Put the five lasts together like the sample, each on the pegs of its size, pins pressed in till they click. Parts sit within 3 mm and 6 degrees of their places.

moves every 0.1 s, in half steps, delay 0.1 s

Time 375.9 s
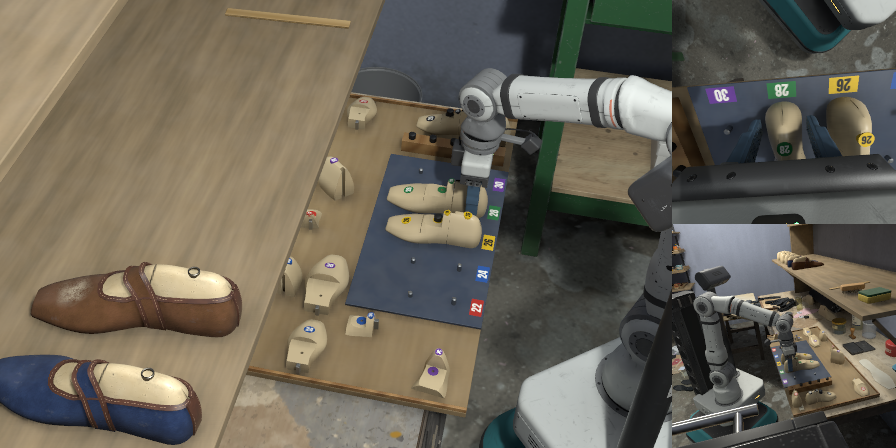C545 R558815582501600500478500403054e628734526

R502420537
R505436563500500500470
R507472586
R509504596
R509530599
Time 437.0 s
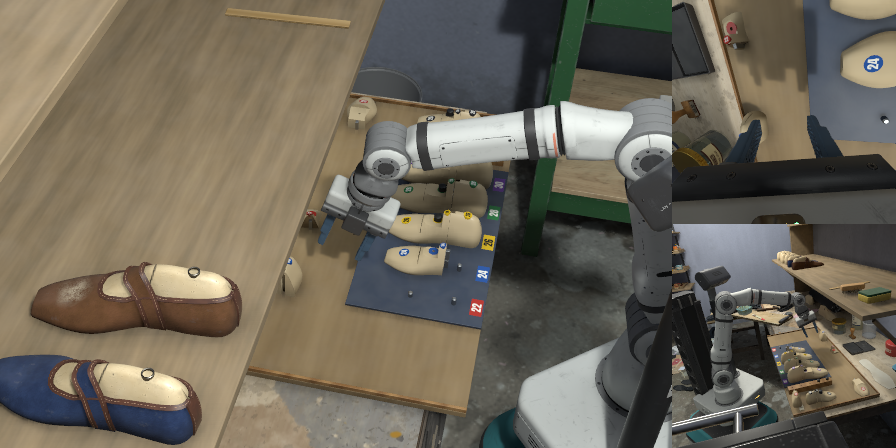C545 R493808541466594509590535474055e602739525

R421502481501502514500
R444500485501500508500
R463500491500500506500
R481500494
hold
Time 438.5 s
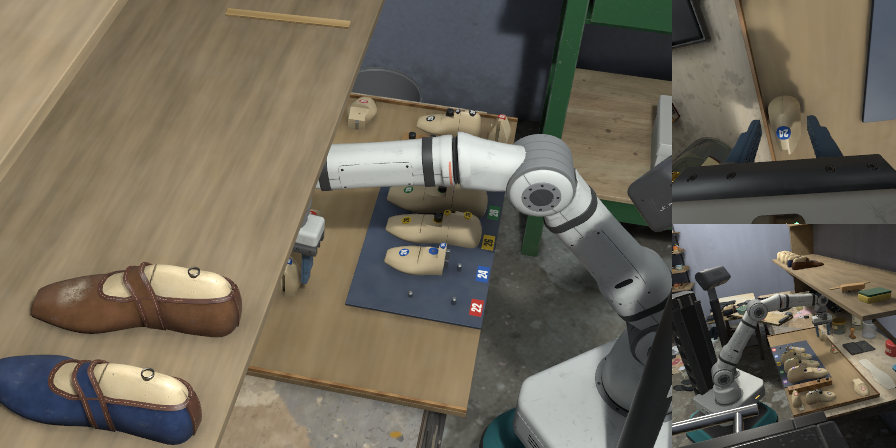C545 R476820537500600501596500472055e569757528

R500518500
R498512499500500500460
R500504500500500500460
R500500500500500500460
R500500500500500500460
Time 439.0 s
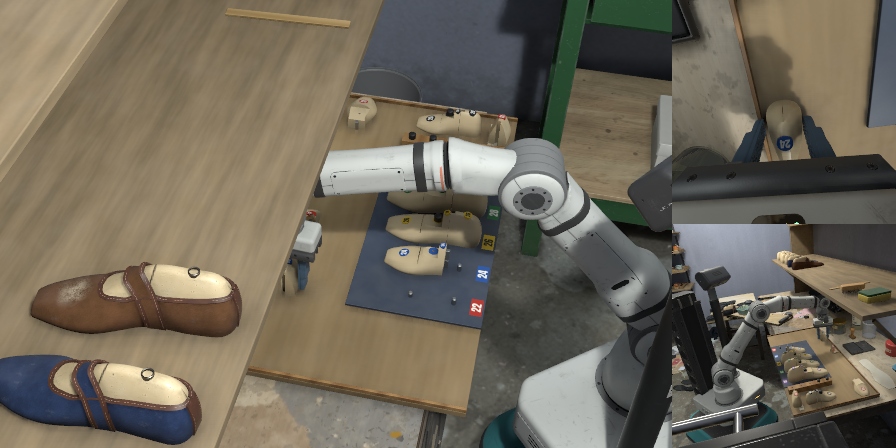C545 R476823537500600501596500472040e569758528

R500500500500500500490
R500500500500500500490
R500500500500500500490
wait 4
R510480504500504500500
R526462507500508500500
R558458516500522500500
R585468521500538500500
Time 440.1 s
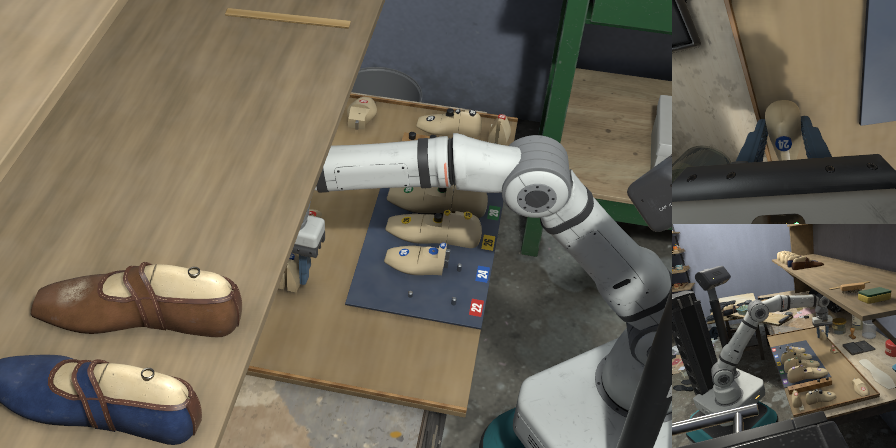C545 R480818538500600501595500467040e574753529

R602474520500552500500
R605480517500562500500
R602482515501570498500
R599478512501572498500
R595474507498574499500
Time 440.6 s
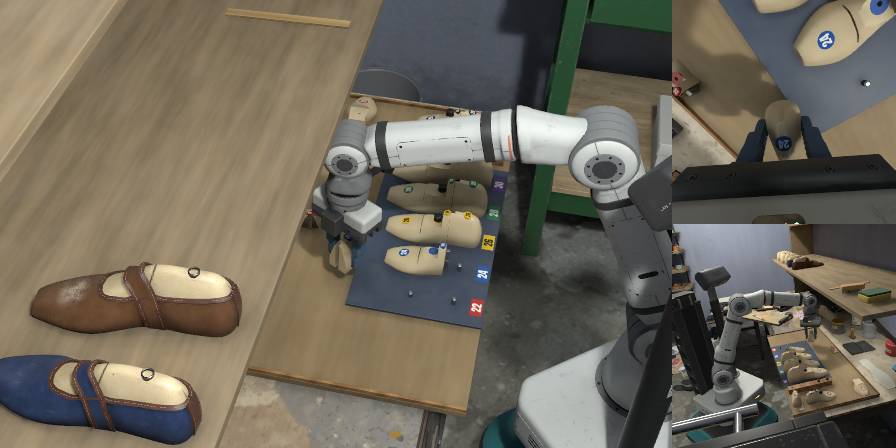C545 R506812543500600501565501424040e599740528

R594468505498574499500
R594462505500574497500
R595460504501570498500
R598462501500564500500
R601470501500558500500
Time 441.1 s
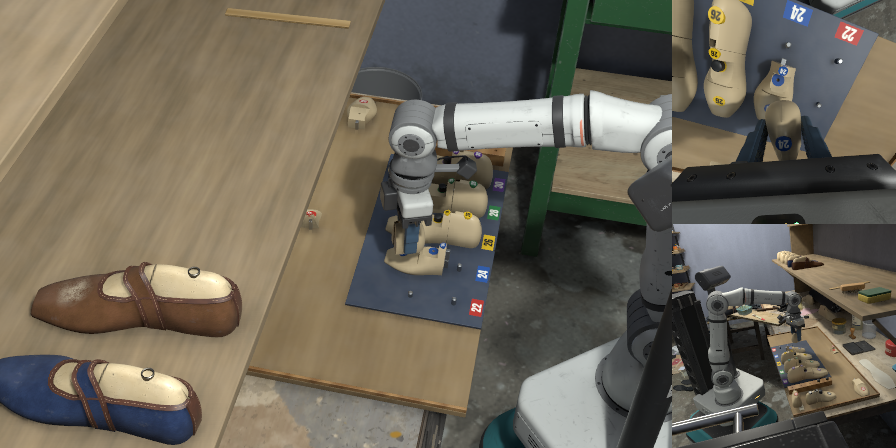C545 R531804544500600501505501400040e624734524

R588498503498544499500
R568526501500528497500
R540540500
R517534499
R503520500500500500500
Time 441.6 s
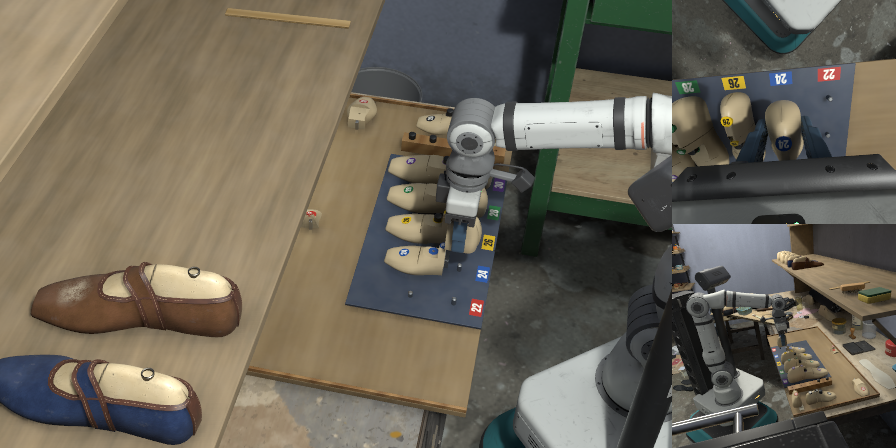C545 R548807544501600500477501403040e637734521

hold
R500500500
hold
R500500500
R500504500
R500508500500498500500
R500510500
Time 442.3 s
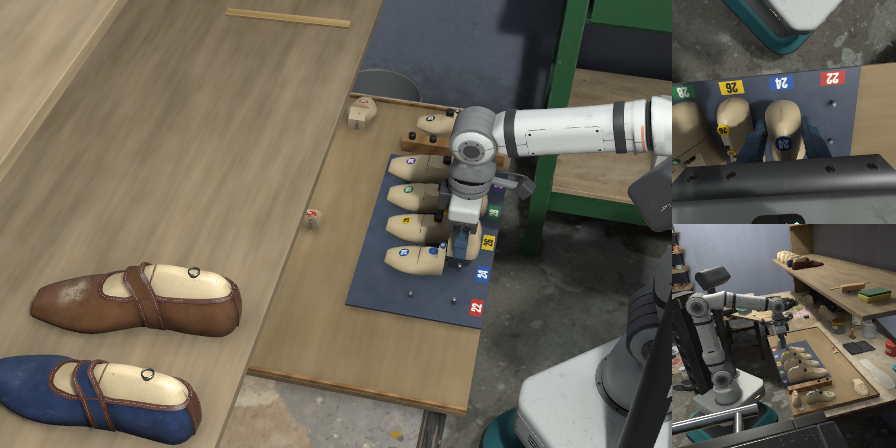C545 R549809544500600500477500403040e637734521

R500512500
R500508500
hold
hold
R500514500
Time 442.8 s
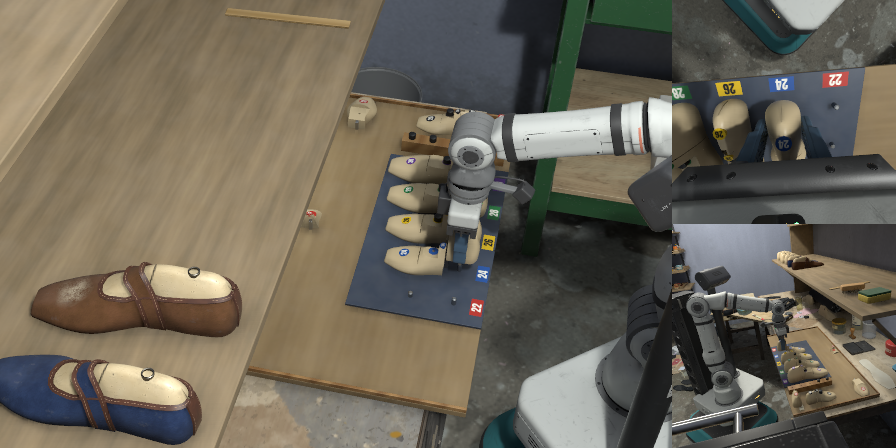C545 R549811544501600500477500403040e637734521

R500528500500502500500
R497530500
R494518500
R497512500
R500510500
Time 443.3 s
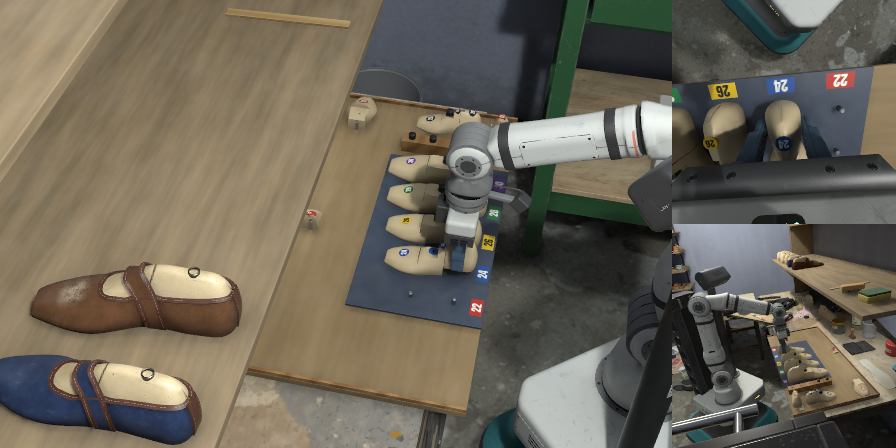C545 R548817544501600500477500403040e635734522

R500508500
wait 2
R500498500
hold
R500504500
R500512500
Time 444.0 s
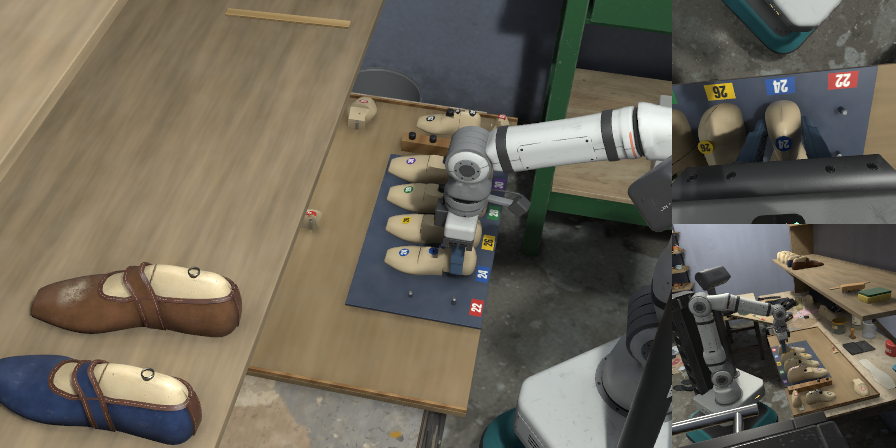C545 R548818544500600500477500403040e634734522

R500514500
R500510500
R500506500
R500504500500500500510
hold
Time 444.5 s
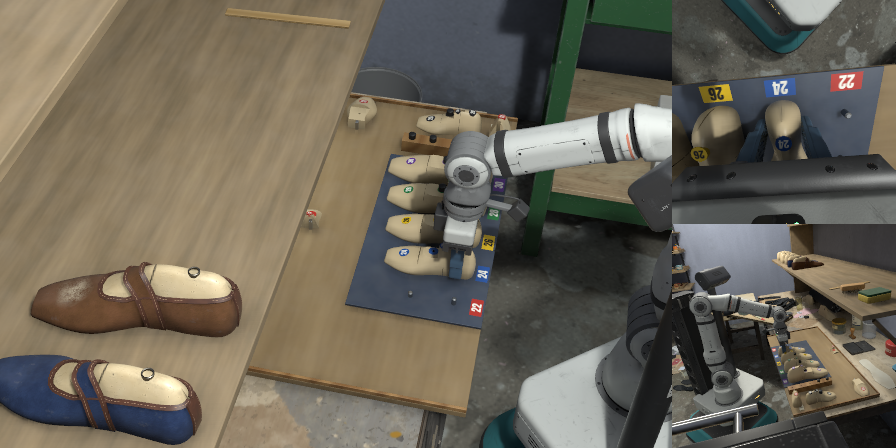C545 R548821544500600500477500403040e634734522

hold
hold
R500496500
R500478500
R499454502
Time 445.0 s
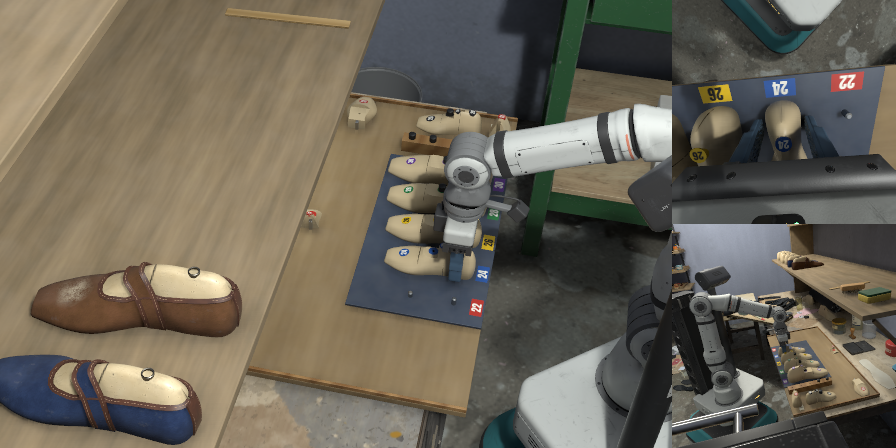C545 R548820544501600500477500403050e634734522

R499428510
R499416526
R496424555
R494446583500500500474
R492472600
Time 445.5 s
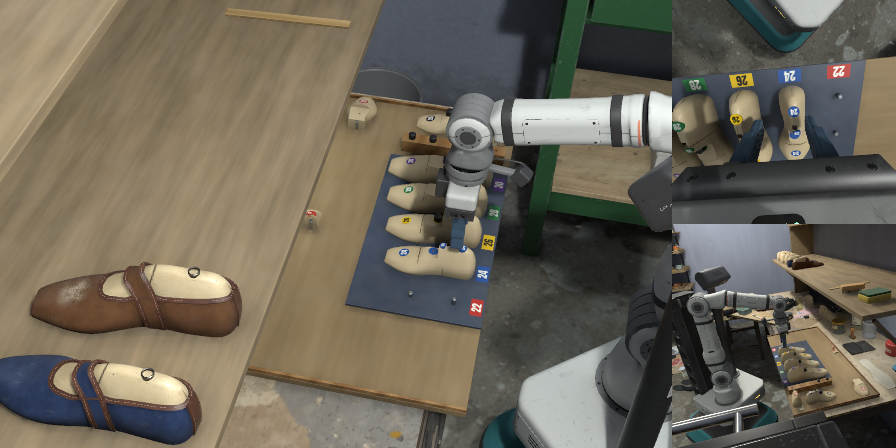C545 R547802552500600500477500403050e634734522

R491490607
R491504610
R491510610
R491516610
R491522610
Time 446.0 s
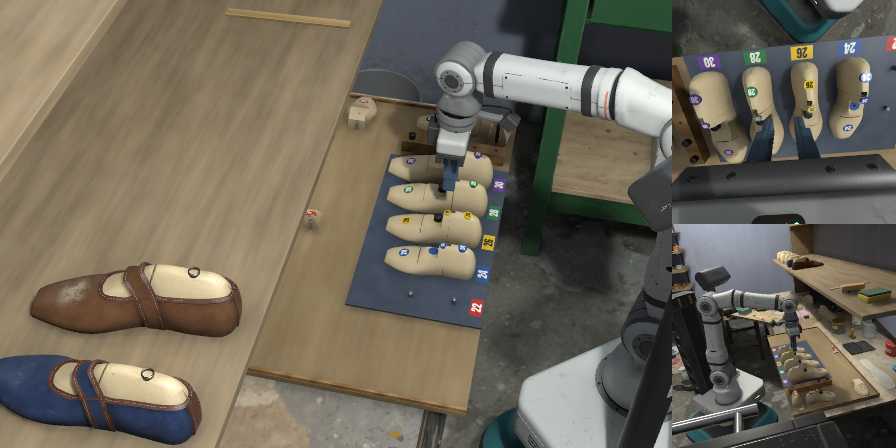C545 R545801580501600500477500403024e621735531

R493524608
R493526605
R493528605503498500500
R492530603
R493528593
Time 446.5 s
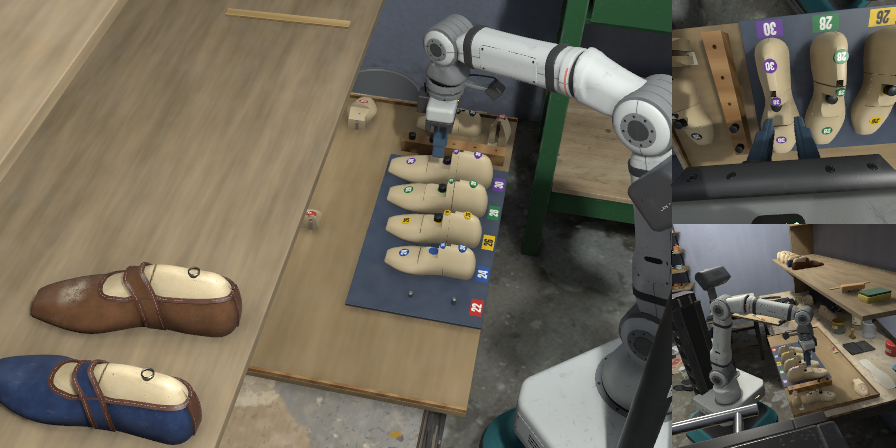C545 R543808608501600500477500403024e609740546

R494524577
R495518557
R497512537
R498506517
R499500507
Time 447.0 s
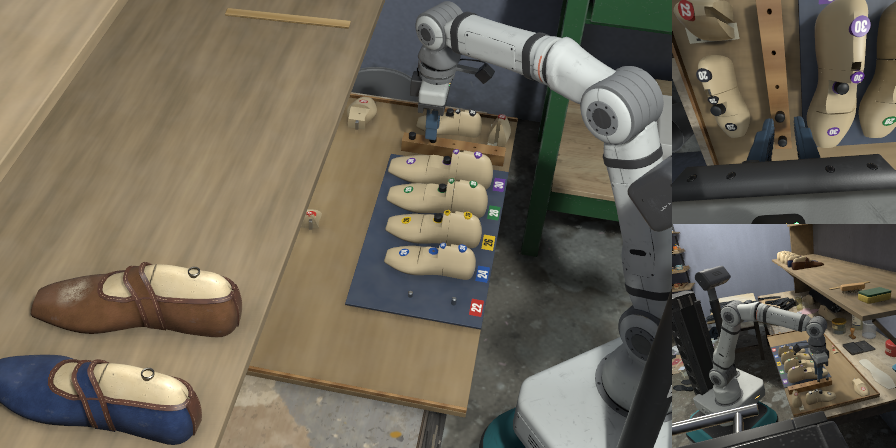C545 R542813624501600500478501403024e604744555

hold
hold
R501506498
R500514500
R500520500
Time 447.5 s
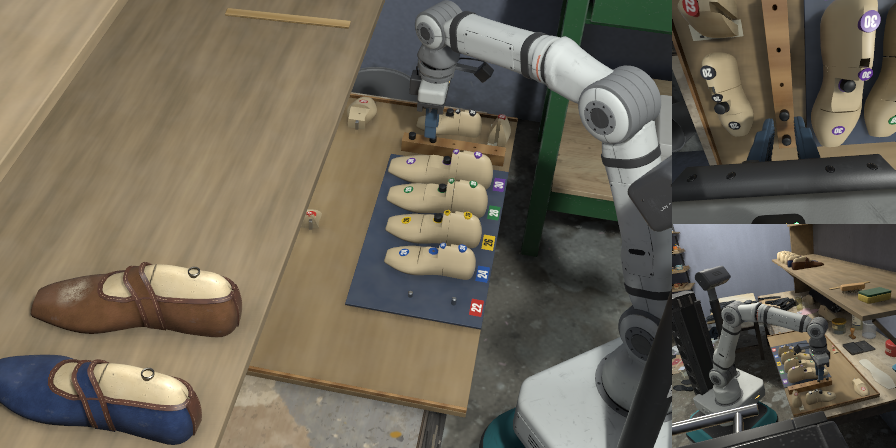C545 R542814624501600501478501403024e604744555

R500522500
R500518500499500502500
R500512500
hold
hold
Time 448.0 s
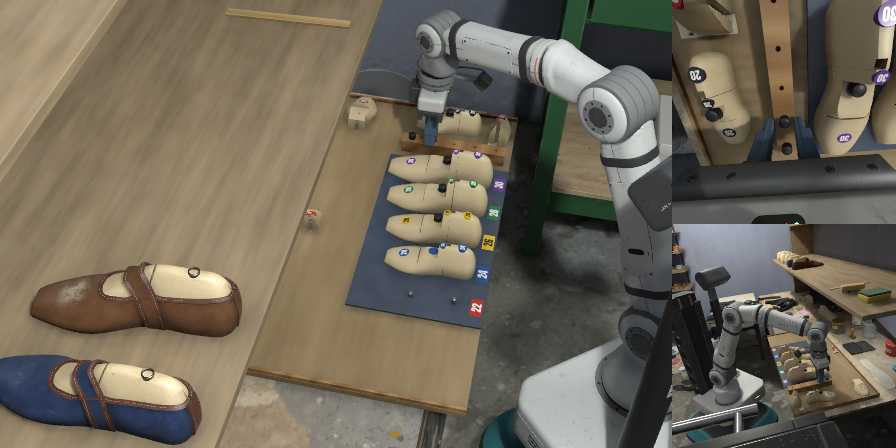C545 R542818625500600500477500403024e603744556

R500498500500500500476
hold
hold
R500500500
hold
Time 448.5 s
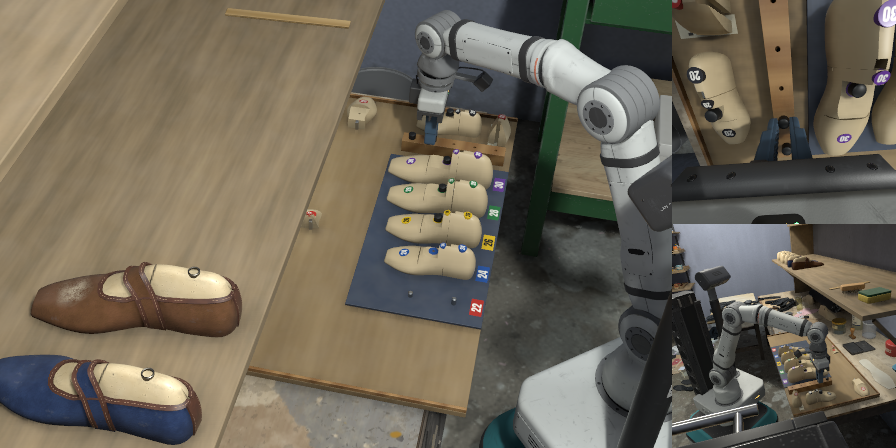C545 R542818625500600500477500403012e603744556

hold
R500480500
R501456498
R501428490
R499414477
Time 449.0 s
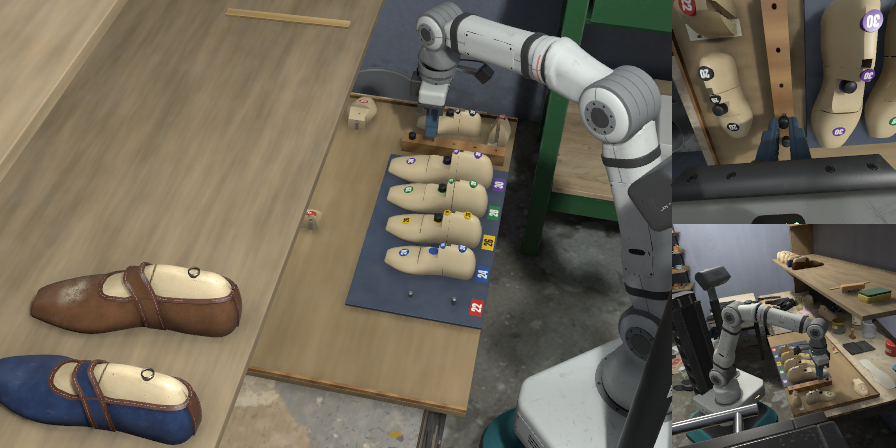C545 R542810624500600500477500403011e604744555

R495420451
R495440424
R494466404
R492482397
R492496394
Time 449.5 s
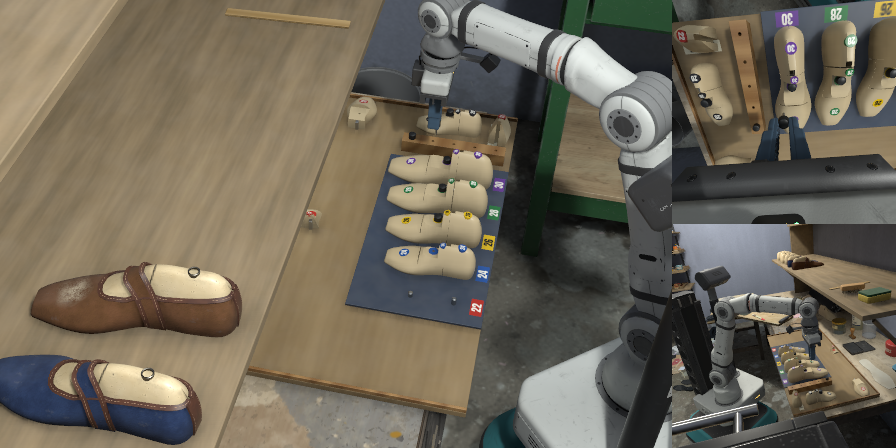C545 R541796604500600501477501403011e611738542

R493504393
R493510396
R492514397
R493518396
R492520394
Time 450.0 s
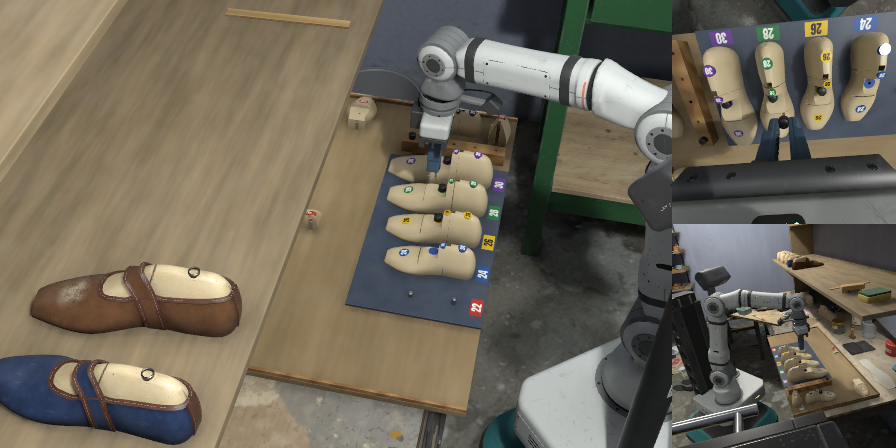C545 R539799577500600501477501403011e619735530

R492522397
R494524401
R496524411
R495520424
R495514445
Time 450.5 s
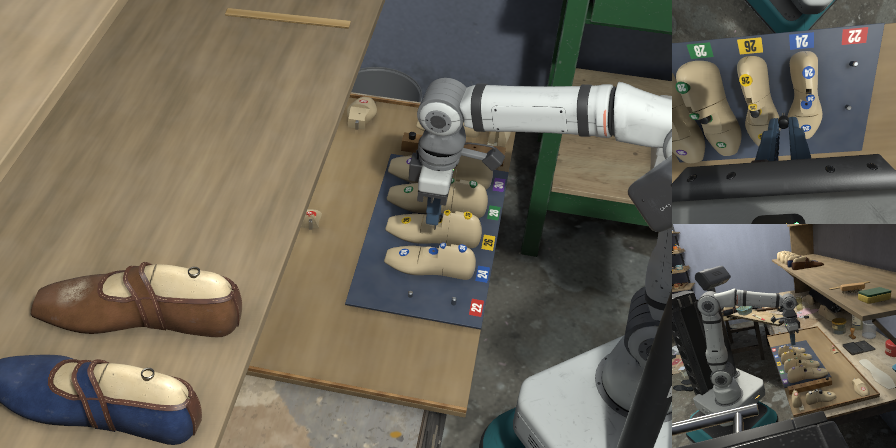C545 R537805551500600501477501403011e625734525

R496510465
R499506483
hold
hold
hold
R498504499
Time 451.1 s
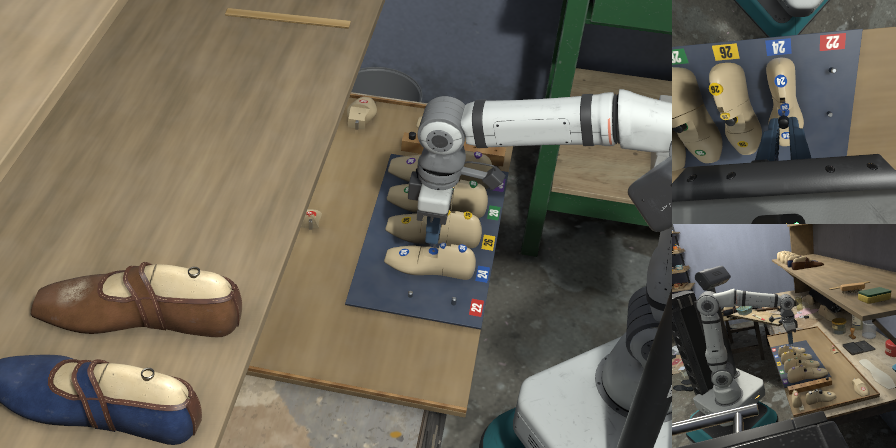C545 R537806547500600500477500403011e626734524

R498508499
R500510500
R500512500
hold
hold
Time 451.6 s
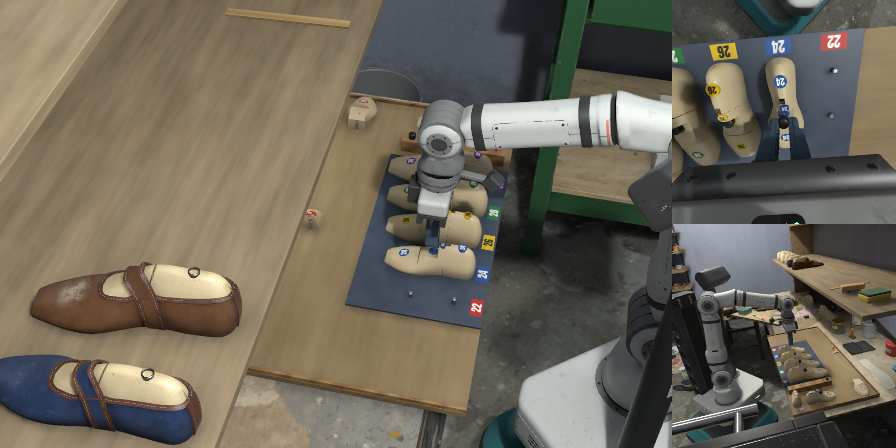C545 R536809547500600500477500403011e625734524

hold
R499506502
R499512502
R499516502
R500518500
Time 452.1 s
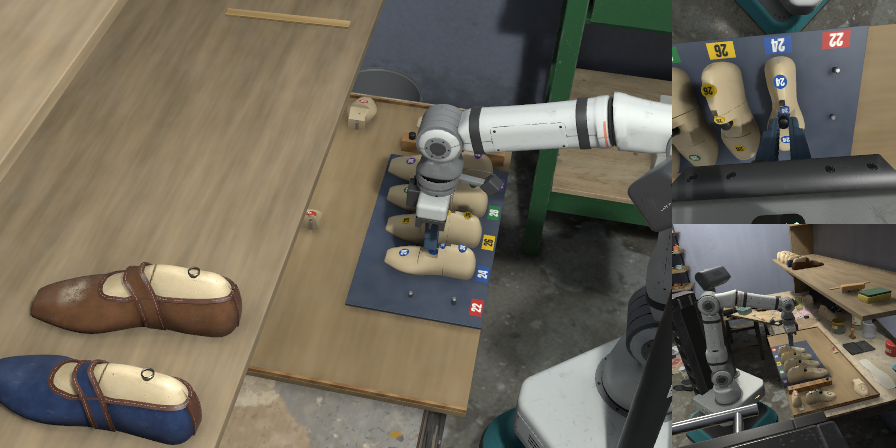C545 R536810547500600500478500403011e625734524

R500522500
R500522500
R500526500
R500528500
R500522500
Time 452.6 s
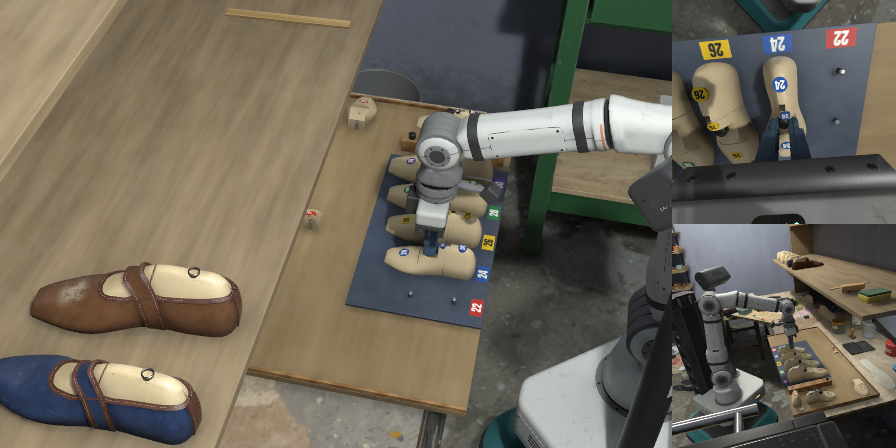C545 R536814547500600500478500403011e624734525

hold
hold
R500508500
R500496500500500500500
R500492500
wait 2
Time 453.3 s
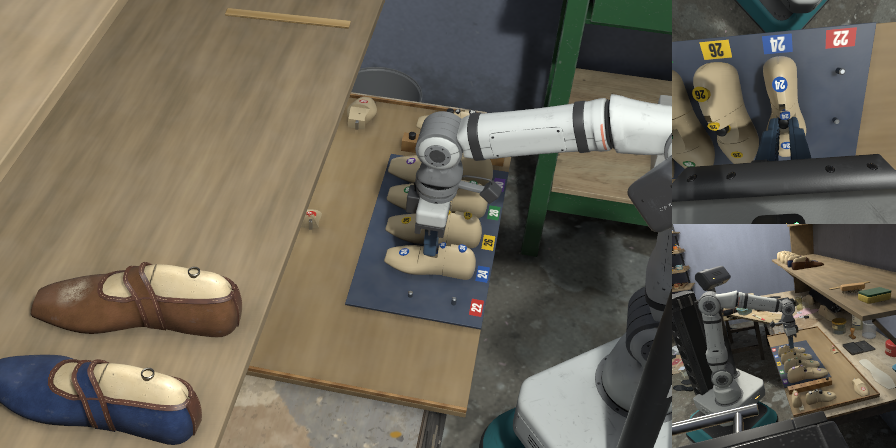C545 R536813547500600500478500403011e625734524

hold
hold
R500502500
R500506500500500500510
hold
hold
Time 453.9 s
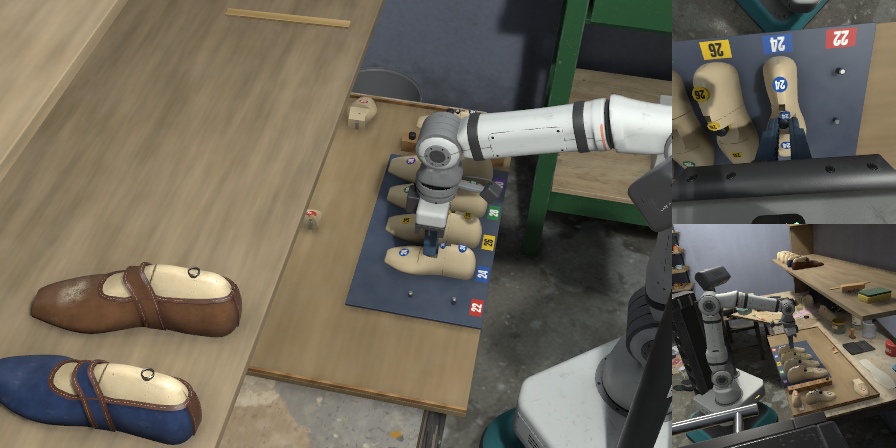C545 R536814547500600500478500403021e624734525

hold
R499496502
R498480506500502500500
R493466517500504500500
R480472547500514500500
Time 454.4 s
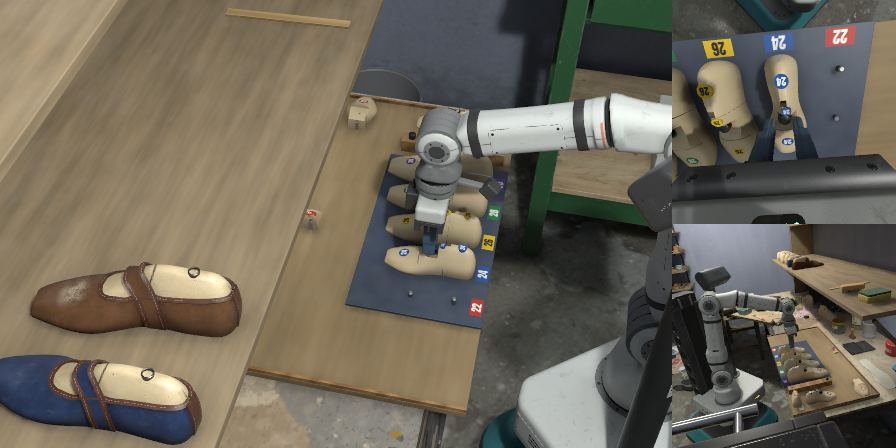C545 R536810549500600500476500403021e624734525

R465488576500524500537
R459502595500534500500
R462508600500540500500
R465512600500548500500
R467510598500552500500
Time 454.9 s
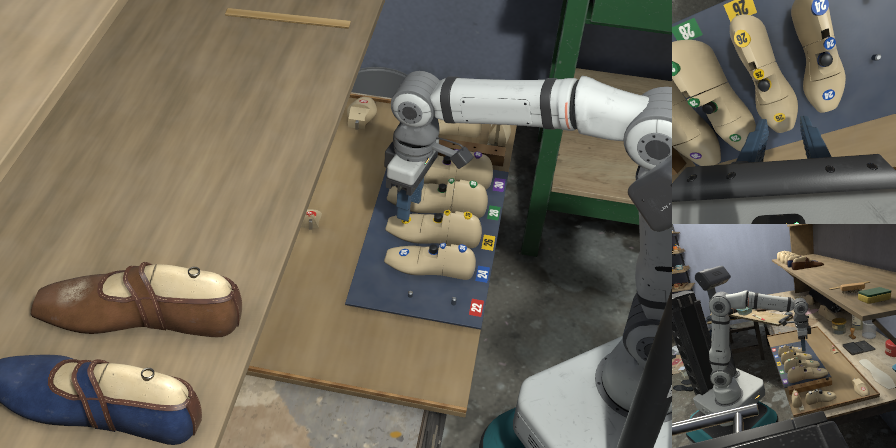C545 R526810572500600500447500415048e610737533

R468508597501556498500
R471508597501558498500
R472510598502558501500
R472508598502558501500
R472508598500558500500
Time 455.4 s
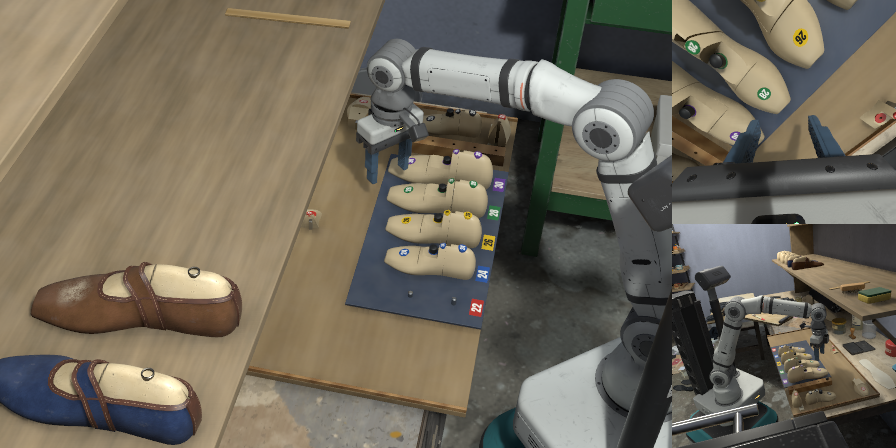C545 R519812598500600500412500453058e596744547

R475508598500558500500
R477510599501554498500
R477508599501552498500
R475510601502548501500
R477508602502542501500
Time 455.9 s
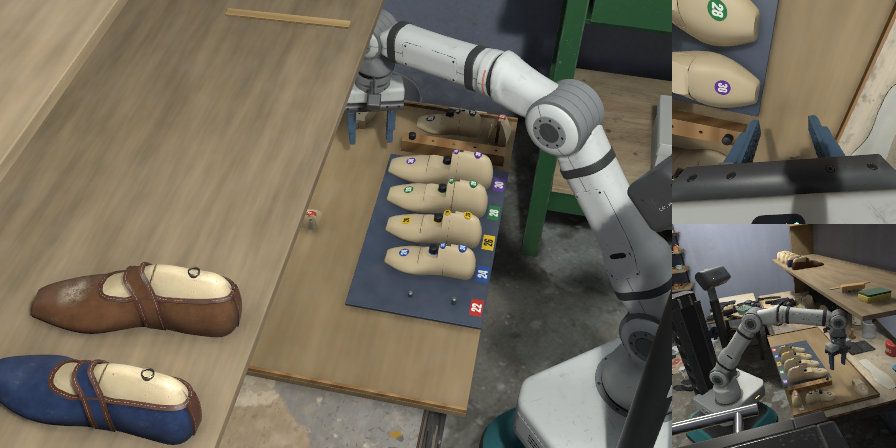C545 R512814624500600500400500500058e583758564

R479508593500534500500
R482508580500524500500
R487504558502516501500
R491502540503508500500
R494498519
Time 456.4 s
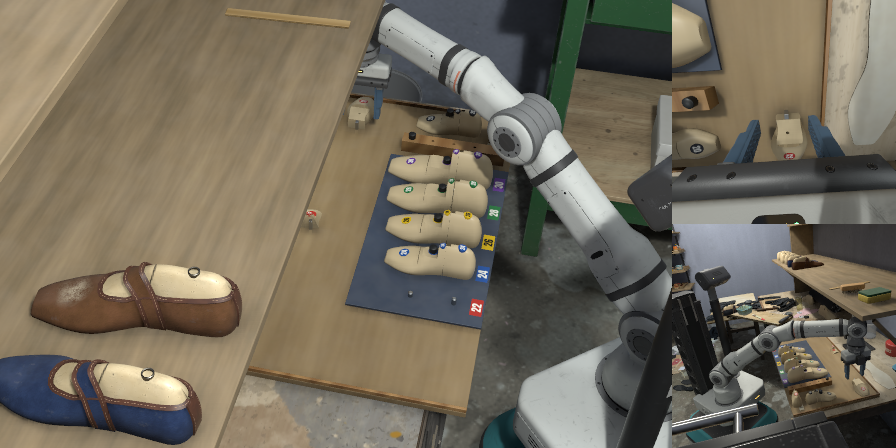C545 R508816642500600500402500521058e574777579

R496500507500500500500
hold
hold
R501520498
R501540498
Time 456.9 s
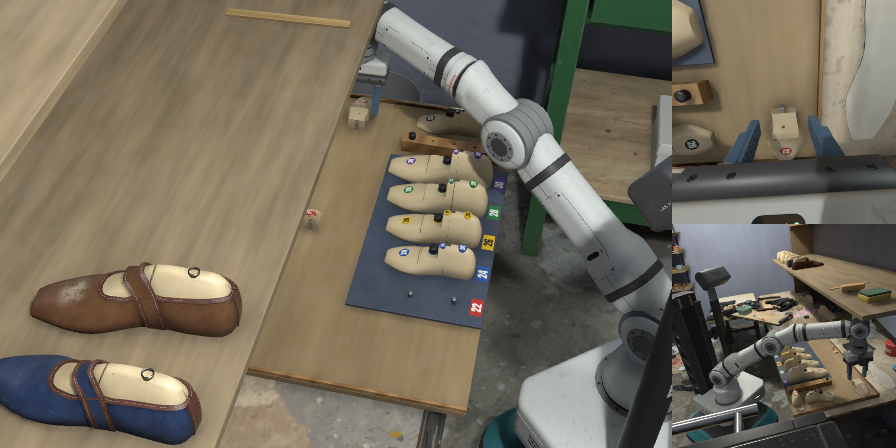C545 R508817643500600500402500521058e573778580

R498542499
R498528499
R500518500
R500510500
R500504500
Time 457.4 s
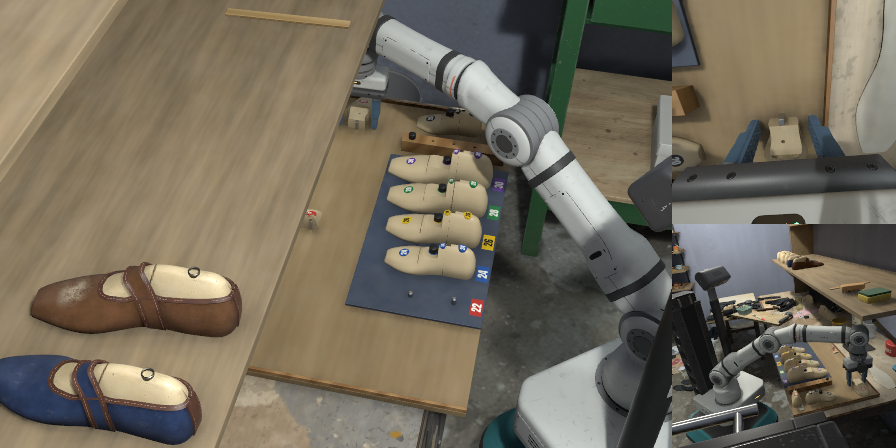C545 R508825643500600500402500521058e574776579

hold
hold
R500500500500502500460
R500500500500502500460
R500500500500500500460
R500498500
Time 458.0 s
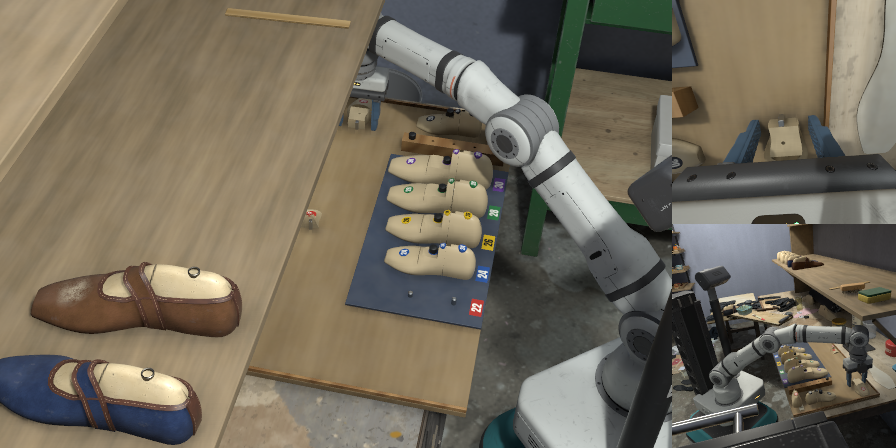C545 R508825643500600500402500522053e574776579

R500498500500500500460
R500498500500500500490
R500500500500500500490
R500500500500500500490
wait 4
R504482490500498500500
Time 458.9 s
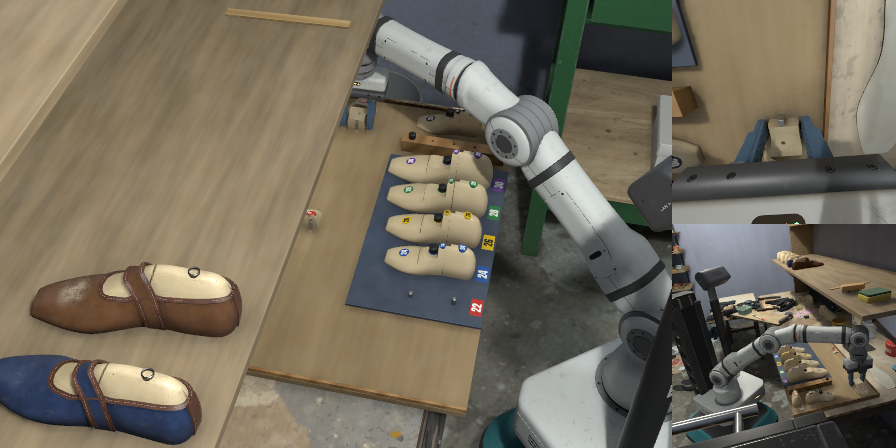C545 R508825643501600500402501522042e574776579

R507464474500496500500
R513458442500488500500
R521466415500480500500
R527472396500474500500
R527478393500468500500
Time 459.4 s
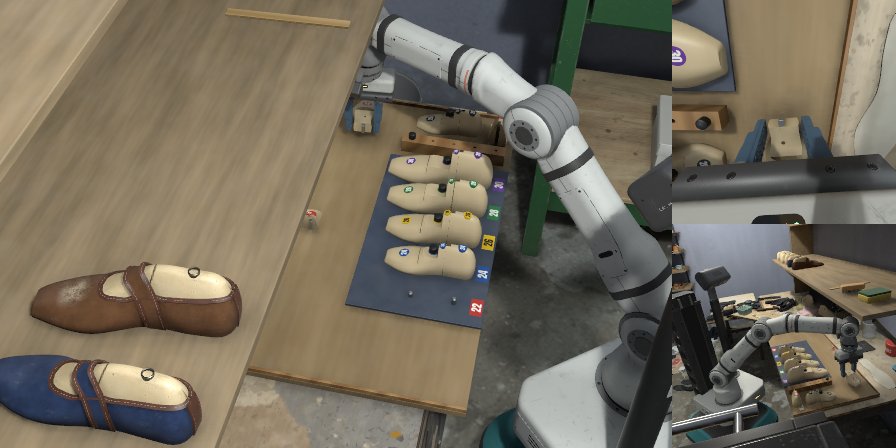C545 R512817627500600500400500508042e582760566

R527484393500462500500
R529486395500458500500
R527486396498454499500
R525486396498452499500
R525486396500450500500
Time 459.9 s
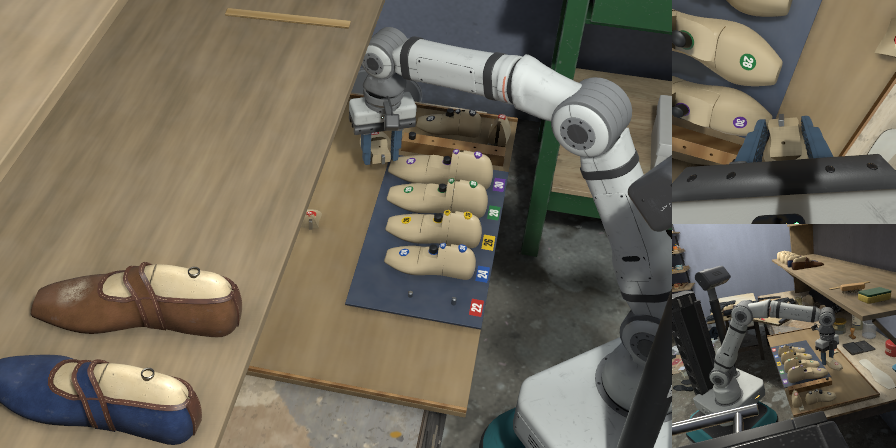C545 R518813600501600500405501470042e595745548

R527484396500450500500
R527486396498450499500
R526486398498448499500
R526486398500448500500
R526484398500450500500
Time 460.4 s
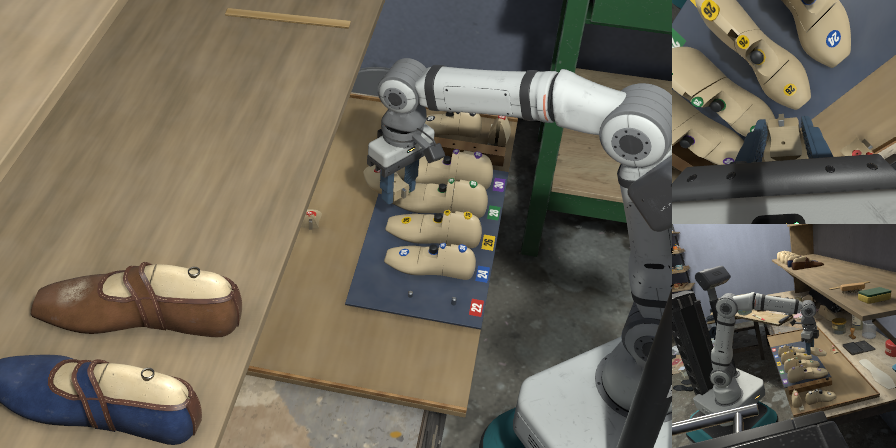C545 R525810572500600501429501430042e609737533

R527486396498454499500
R525486396498456499500
R526486395500458500500
R526488395500460500500
R527500396498466499500
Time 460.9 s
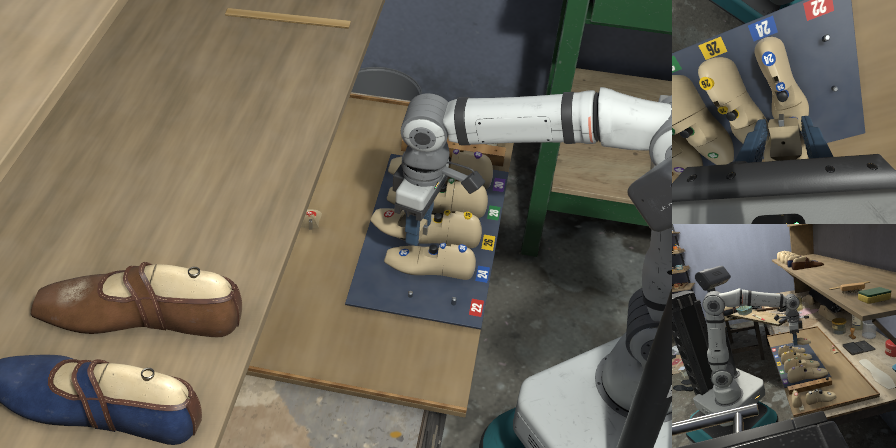C545 R532806545500600502462502407042e622734525

R525516399498472499500
R520538419497482500500
R514554445497488500500
R507552474
R501540490
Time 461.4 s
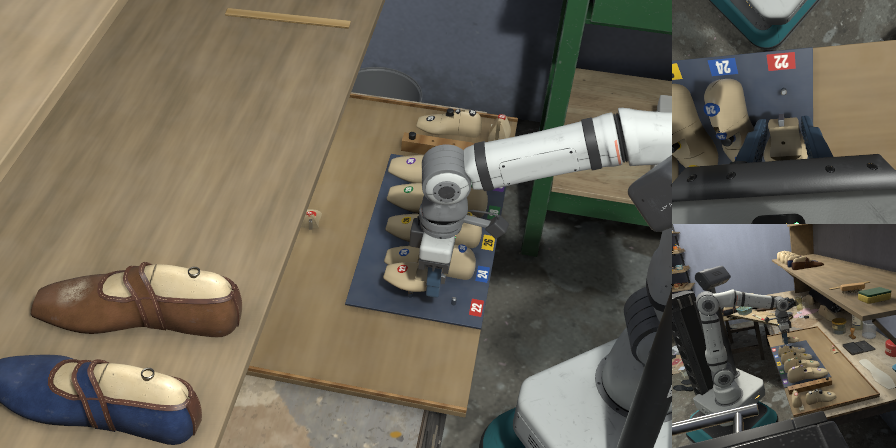C545 R537816527501600501478501402042e627734523

R500522500
hold
hold
hold
R500502500
R500506500
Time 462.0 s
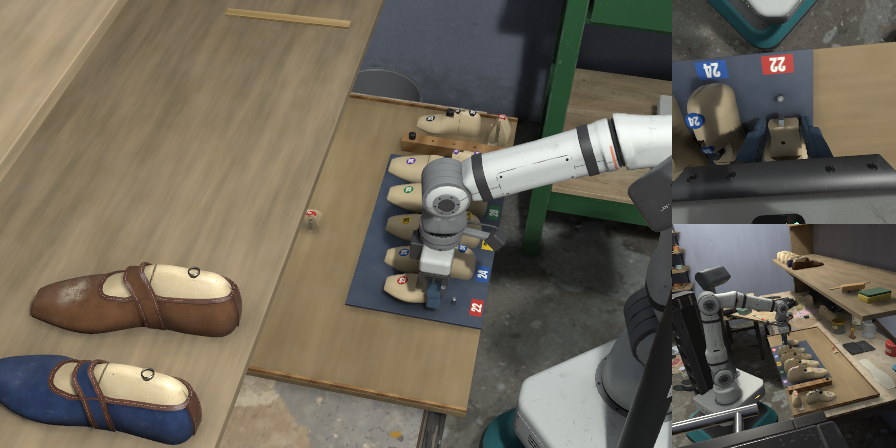C545 R537819527501600500478501403042e626734523

R500512500
R500512500
R500508500
hold
hold
